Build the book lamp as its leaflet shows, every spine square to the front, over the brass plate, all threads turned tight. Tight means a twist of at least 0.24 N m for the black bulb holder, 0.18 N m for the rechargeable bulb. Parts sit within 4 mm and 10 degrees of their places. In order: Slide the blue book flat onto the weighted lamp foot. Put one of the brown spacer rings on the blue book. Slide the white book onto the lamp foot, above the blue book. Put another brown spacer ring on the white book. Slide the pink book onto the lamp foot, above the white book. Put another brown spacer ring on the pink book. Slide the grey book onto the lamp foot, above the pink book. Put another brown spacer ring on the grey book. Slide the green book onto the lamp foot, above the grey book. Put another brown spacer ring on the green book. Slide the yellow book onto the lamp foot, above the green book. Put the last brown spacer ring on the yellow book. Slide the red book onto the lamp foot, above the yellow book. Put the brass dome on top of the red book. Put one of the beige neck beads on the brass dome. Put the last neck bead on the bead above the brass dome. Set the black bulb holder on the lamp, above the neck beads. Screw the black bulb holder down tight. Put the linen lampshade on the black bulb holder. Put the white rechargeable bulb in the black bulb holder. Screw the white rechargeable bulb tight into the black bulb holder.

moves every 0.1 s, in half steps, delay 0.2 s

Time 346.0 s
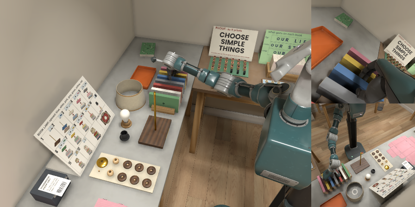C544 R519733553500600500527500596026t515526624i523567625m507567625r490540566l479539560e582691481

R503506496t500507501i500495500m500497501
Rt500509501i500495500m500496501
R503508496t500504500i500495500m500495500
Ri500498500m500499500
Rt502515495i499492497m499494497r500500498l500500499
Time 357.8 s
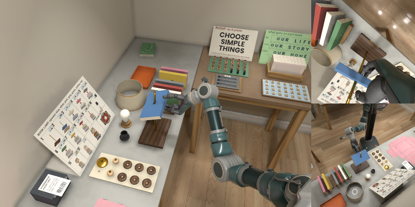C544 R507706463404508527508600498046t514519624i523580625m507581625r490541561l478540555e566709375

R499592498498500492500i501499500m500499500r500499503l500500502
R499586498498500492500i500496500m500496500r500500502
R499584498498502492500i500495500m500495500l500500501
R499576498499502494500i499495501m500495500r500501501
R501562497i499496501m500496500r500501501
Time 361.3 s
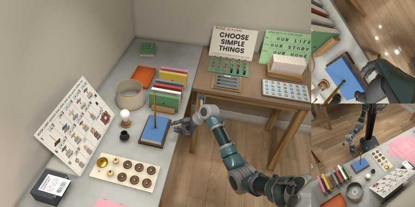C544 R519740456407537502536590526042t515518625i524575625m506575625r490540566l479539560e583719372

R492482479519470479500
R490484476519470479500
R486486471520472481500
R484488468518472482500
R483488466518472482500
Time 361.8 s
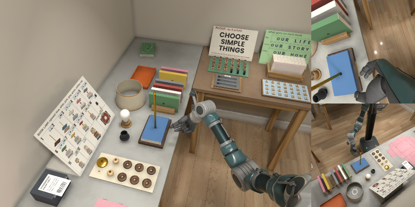C544 R517737451417554487541576550042t515519625i524575625m506575625r490540566l479539560e585717374

R483490466516474483500
R486492471513480487500
R489494479509486491500
R495496487504492496500
R498498492
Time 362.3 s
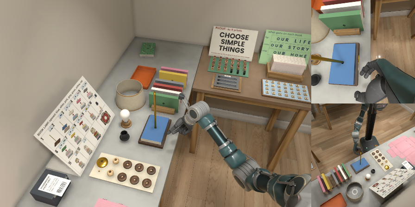C544 R514735444429567479538562569042t515519625i524575625m506575625r490540566l479539560e586717374

hold
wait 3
Rt500497500i500504501m500496498
Rt500487501i497514502m499481487
Rt500477500i496522500m499473471
Rt500475498i493520498m500476457
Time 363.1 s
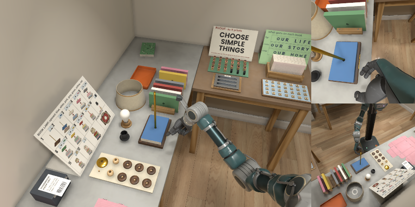C544 R513735443431569478537560570043t515517625i523578626m506572623r490540566l479539560e586717374

Rt500482497i494515497m501488470
Ri496508498m501496486
Rt500497499m501499494
Rm500500495
R500498496t500502501i500498501
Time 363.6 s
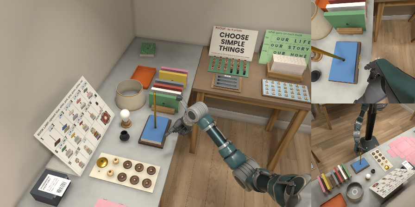C544 R513735443431569478537560570071t515488623i515605624m506543579r490540566l479539560e586717374

R496498488504494496500t500508502i500492502
R489496479509488491500t500513501i500489501
R480494465512480487500t500513501i500488500
R474494453514476484500i500489493
R470496446517472480500i500488485
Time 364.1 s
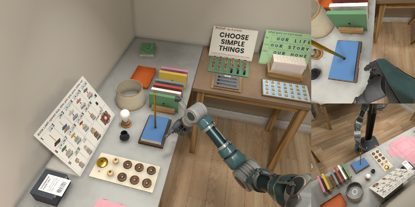C544 R512735440435572477536556575057t515497625i515595626m506543575r490540566l479539560e587718374

R468498442518470482500t500501497i501491485
R467500438518470482500t500505492i500497492
R465502435518470482500t500510485i500499497
R462502434518470482500t501511491i500497499e491498500
R461504432516470483500t500509502i501490497m500500497r500500498l500500498e489498501
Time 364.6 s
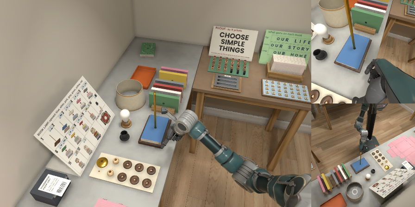C544 R504735426454585475522538590038t516508620i516580609m506543575r490540566l479539560e585718373

R463508431516470483500t500497502i500500499m500501500r499500500l501500500e486498498
R461510428516470483500t500499495i500502500m500500501r500500501
R462510429519470484500t500499491i499505501r500500501l500500501
R463512431519468484500
R464516433517468485500
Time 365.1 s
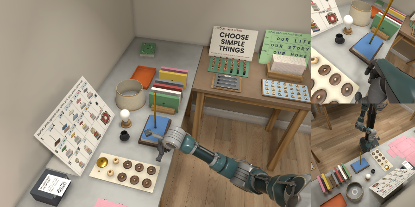C544 R495738409475595479501522598030t516515612i516577608m506543574r490540566l479539560e581718371

R466518437517470485500
R468518442517470485500
R475520450516470487500
R481522463515472490500
R489518474513476491500
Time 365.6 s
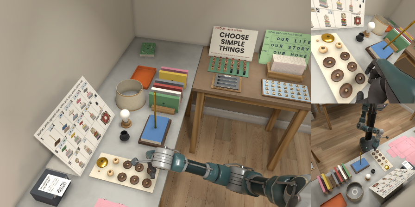C544 R487742393493599491475507597030t516515608i516578608m506543575r490540566l478539560e576719369

R495514485510482493500
R498508492507488496500
hold
R501500497
hold
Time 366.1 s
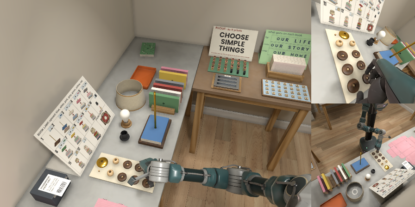C544 R485746389501600500460500591030t516515608i516578608m506543575r490540566l478539560e576719369

hold
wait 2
R499518498
R499538498
R498546496e507506496
R499540498
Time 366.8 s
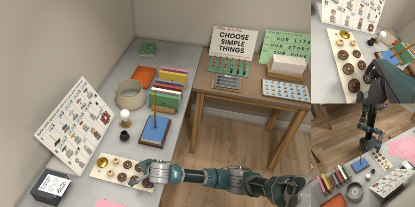C544 R485750389500600500460500591030t516515608i516579608m506543575r490540566l478539560e577720368

R499534498
R501530497
R501528497
R501526497
R501516497
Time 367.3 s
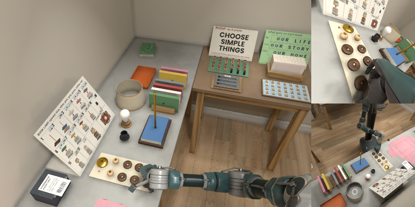C544 R484759389500600500460500592030t516515608i516579608m506543575r490540566l478539560e578721367

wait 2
R501502497t500499500
R499504498
R501506497
R501504497i500501500
hold
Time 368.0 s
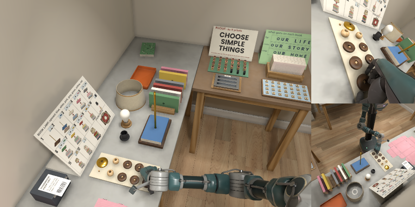C544 R484762389500600500460500592031t516515607i516578608m506543575r490540566l478539560e578722366

hold
R501502497t501505499i501495500
hold
R501500497
Rt500503500i500498500
Rt500501500m500500499l500500499
Rt500503499i500496499m500500497r500500497l501500497
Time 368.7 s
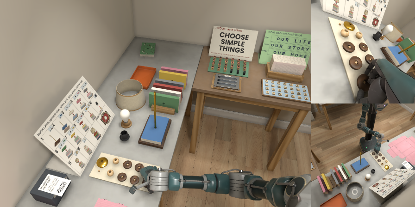C544 R484762389500600500460500592025t516519606i517575608m506543575r490540566l478539560e578722366

R501498497
R501488497t500503499m500500497r500500497l501500497
R501476497i500496499m500500497r500500497
R499458498m500500497r500500497l500500498
R504444503m500500497r500500497l500500498
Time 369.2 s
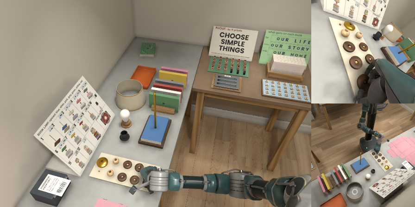C544 R484761389500600500460500591024t516520606i516574607m506543571r490540563l479539556e578722366

R521432519500502500500m500500497l500501498
R542424535500506500500e523476536
R556424548m500501498r500501498l500501499
R562428552
R565432553
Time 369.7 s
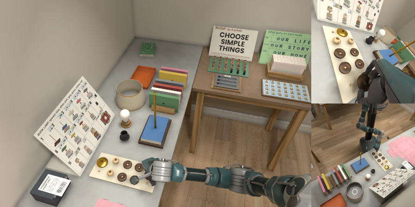C544 R490745394500600500462500592024t516520606i516574607m506543566r490540559l479540553e582717373

R566432552m500500499r499502499l500501499
R568432551
R568434551502502499500
R567434549
R569434548501500497500e555458533
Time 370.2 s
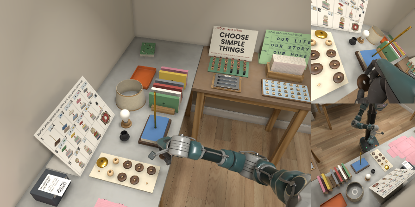C544 R507727409500600500462500593024t516520606i516574607m506544565r490542557l478541552e596710382

R571432547
R571432547
R571434547500498500500
R573434546
R574434544
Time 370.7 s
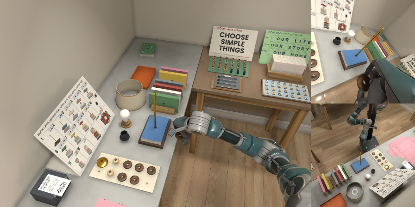C544 R525710422500600500463500593024t516520606i516574607m506544565r490542557l478542552e610699389

R573434542
R574434544
R575434543499498498500
R574440539
R569448535502498499500
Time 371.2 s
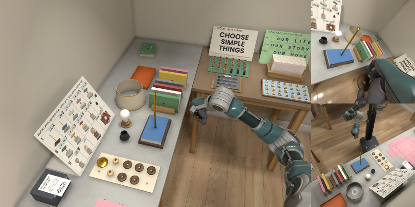C544 R545693435500600500462500592024t516520606i516574607m506544565r490542557l478542552e622689392

R558466527
R546482519502498499500
R525494510
hold
hold
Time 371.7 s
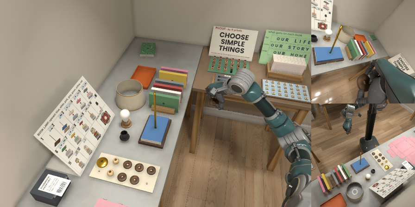C544 R559684442500600500460500592024t516520606i516574607m506544565r490542557l478542552e627687391

hold
hold
hold
B500498502
B500494506
B500488513
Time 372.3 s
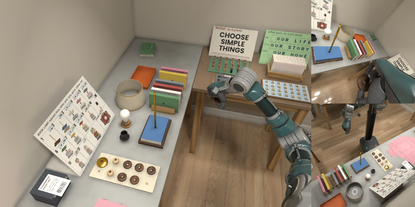C544 R560684443500600500460500592024t516520606i516574607m506544565r490542557l478542552e627687390

B501481521
B501474528
B501468533
B501463538
B502460543
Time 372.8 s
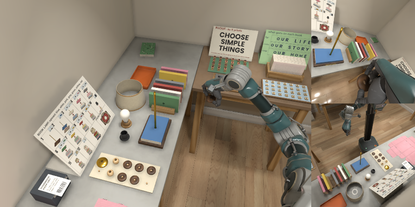C544 R553684449500600500454500589024t516520606i516574607m506544565r490542557l478542552e623687403

B502457547
B503454550
B503452551
B503452551
B502453551
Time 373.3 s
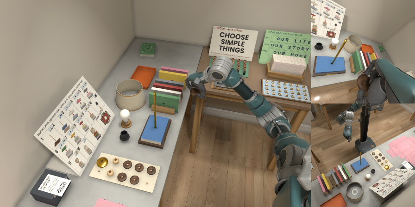C544 R535684461500600500440500580024t516520606i516574607m506544565r490542557l478542552e611687428

B502454549
B502456547
B502459543
B502464539
B501469533
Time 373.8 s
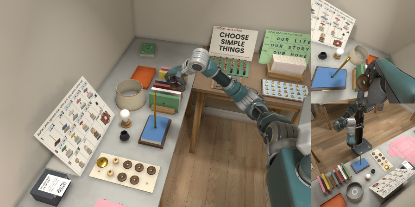C544 R514684470500600500426500568024t516520606i516574607m506544565r490542557l478542552e595687451

B501475528
B501480521
B500487514
B500493507
hold
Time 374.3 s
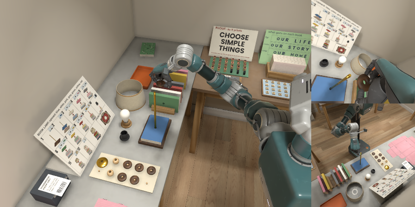C544 R501684474500600500420500560024t516520606i516574607m506544565r490542557l478542552e585687461

hold
hold
hold
R495504487
R487508471
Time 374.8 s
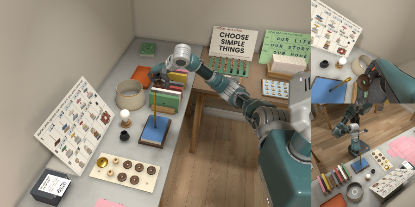C544 R499684474500600501419500559024t516520606i516574607m506544565r490542557l478542552e584687462

R481510463
R482510464
R488514477
R493518490498500501500
R496514497
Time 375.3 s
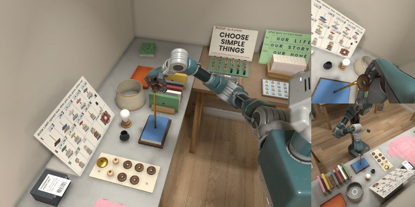C544 R495687467500600501419500559024t516520606i516574607m506544565r490542557l478542552e581687462

R500508500
R502506499
R502506499
R501506497
R503506496
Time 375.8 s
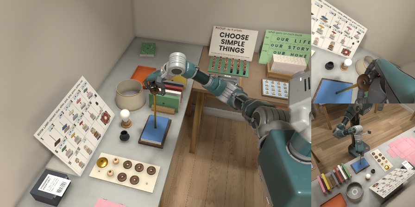C544 R494690467500600500419500559024t516520606i516574607m506544565r490542557l478542552e582689461

hold
hold
hold
R502504499494500505500
R502512499486500512500
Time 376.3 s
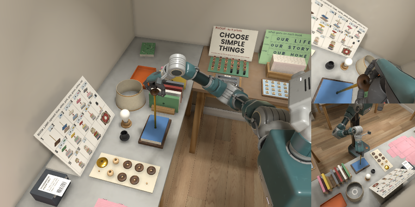C544 R494691467500600500419500559024t516520606i516574607m506544565r490542557l478542552e582689461

R503516501476500519500
R504516500471500522500
R504524500469500522500
R504536498471500522500
R502558499476500519500
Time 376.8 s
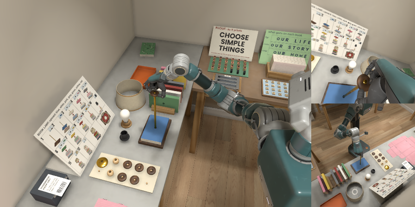C544 R494695467487597482419500559024t516520606i516574607m506544565r490542557l478542552e585702454

R502576499482500513500
R502594499
R502606499
R502612499500500500500i501496498
R502612499
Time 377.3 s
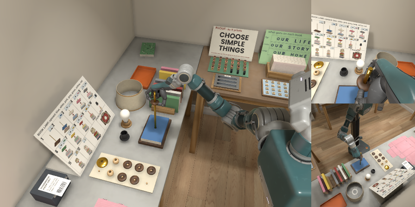C544 R494714466476591466419500559024t516520606i516573607m506544565r490542557l478541552e591716441

R502610499
R502606499
R502590499
R502570499
R502550499
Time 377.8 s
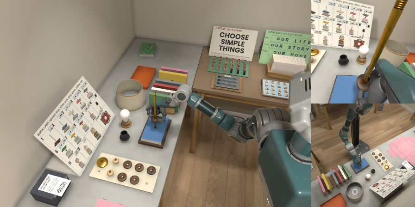C544 R494743466476591466419501559023t517520606i517573606m506544565r490542557l478542552e596724431

R502534499
R502518499
hold
hold
hold
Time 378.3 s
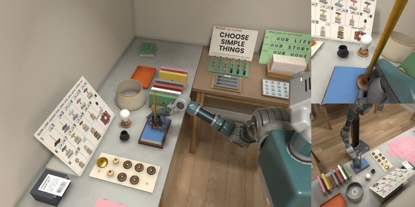C544 R494753466476591466419500559023t517520606i517573606m506544565r490542557l478542552e596725429

R502496499t500502500i500498500
R502494499t500500499i500499500
Rt500499500i500501500
Rt499498500i500502500
Rt499498500i500502499
Rt499497500i499503500
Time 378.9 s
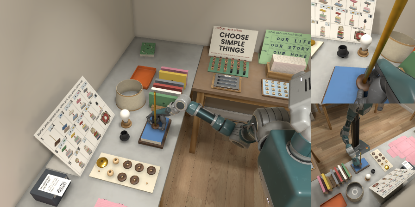C544 R494753466476591466419500559025t517519606i517574607m506544565r490542557l478542552e596725429

Rt499496502i499504502m500499504r500500502l500500502
Ri499503503m500500506r500500504l501497503
R502496499m500500506r500500504l501498504
R507484505i500501501m500500505r500498505l500500502
R514468515l500500502
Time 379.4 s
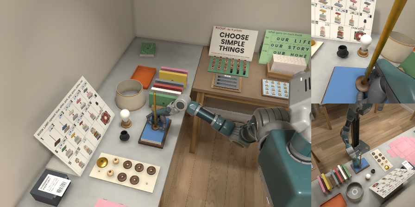C544 R494753466476591466419500559032t515514608i516579609m506544569r490542560l478540555e596725429

R525456528502500499500m500500502r500498503l500500502
R531452536502500495500r500500502
R527450536503500492500m500500501l501500502
R517456525504498489500
R510474511
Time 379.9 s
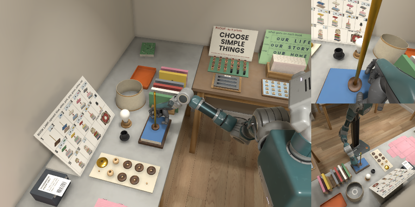C544 R499743473478592467419502559032t515514608i516580609m506544574r490540565l478540558e598721436

R503490501501500497500
hold
R501498497
hold
hold
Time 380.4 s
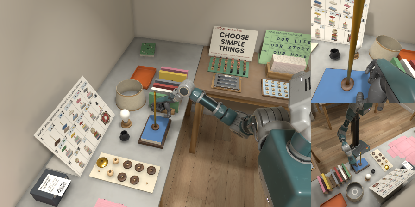C544 R501739476481593468419504559032t515514608i516580609m506543574r490541566l479539559e598718438

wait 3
Rt500500501i500501502m500500501
Rt501496507i500507509m500501511
Rt502488514i502516515m499511532
Rt498480513i506521511m499539546
Rt499480506i506516504m501559535
Ri506507500m501543515
Rm501524501
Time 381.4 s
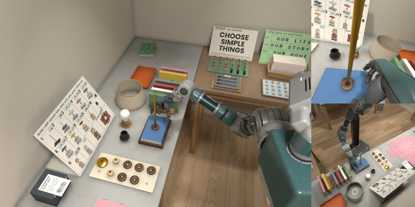C544 R501739476481593468419504559073t515497624i520602625m505568619r490541566l479539559e598718438

Rt500498500i502500500m500510500
Ri500501500
hold
hold
hold
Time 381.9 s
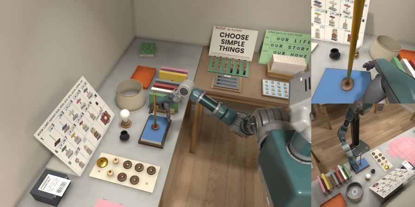C544 R501739476481593468419504559096t515488623i524606624m506607626r490541566l479539559e598718438

R509478509504500494500t500509501i500494501m500494500
R514452522506502486500t500515501i500489501m500488500
R518424536511504481500t500514501i500490500m500489500
R520410544513506478500t500512500i500494499m500489500
R520404553515512477500t500513500i500493499m500489500
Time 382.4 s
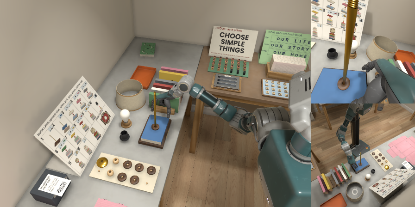C544 R503731480489595472421508560078t515502624i523593626m506596626r490541566l479539559e597713445

R516406559517518476500t500513500i500490500m500488500
R514418563518524478500t500512500i500489500m500488500
R513430565520528481500t500509500i500489500m500488500
R511448562517532485500t500509500i500489500m501487500
R509462558516534487500t500502500i500488500m501494500
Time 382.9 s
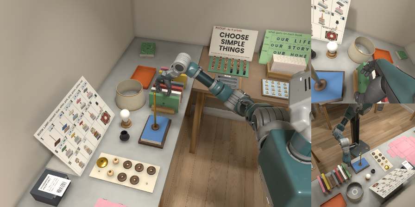C544 R507709497505599487435513575043t515520625i523579626m506577626r490541566l479539559e591694459

R506478553516534492500t500503500i500494500m500494500
R506490548515536495500t500500499i500499499m500498499
R506500544512538496500t500509498i500497499m500494498r500500499l500500499
R505506540510538497500t500502500i500498500m500499500r500499500l500500501
R504514534508538498500t500504500i500498500m500498500r501500500l500499500
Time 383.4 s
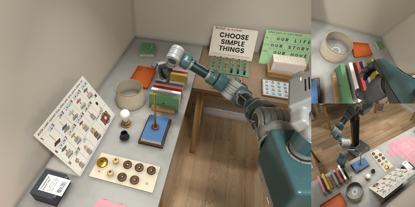C544 R509704512511599496463507593027t515526624i523569625m507567625r490541566l479539559e586685463

R505520527508538498500t501512497i499493499m499494498r500500497l500500498
R505524522506538499500t500498500i501500500m500501500r500500501l501500500
R505526518506538499500r500500501
R503530514504540500500t499492502i501504501l500500502
R503532510504538503500
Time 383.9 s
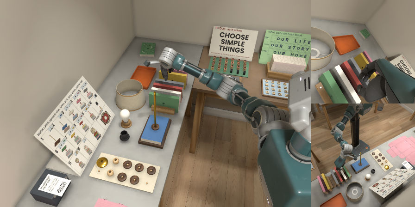C544 R510710520512599499497502600021t515529623i524566625m506566625r490540566l479539559e580683463

R503530505503534501500
R504526503503528501500
R503516501503520501500
R504510498501512502500
R504504498500506500500
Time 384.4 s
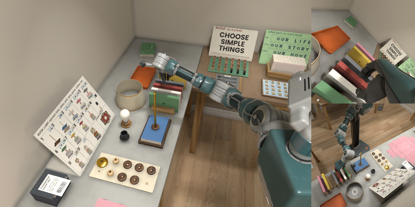C544 R510717522510599498525500597026t515526624i524568626m506567625r490540566l478539560e572686460

hold
hold
hold
R503516496
R504536496
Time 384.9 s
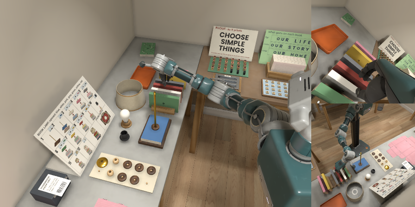C544 R510718522510599497527500596026t515526624i524568626m506567625r490540566l478539560e571686460

R504548496
R503546496
R503540496
R503536496
R503530496
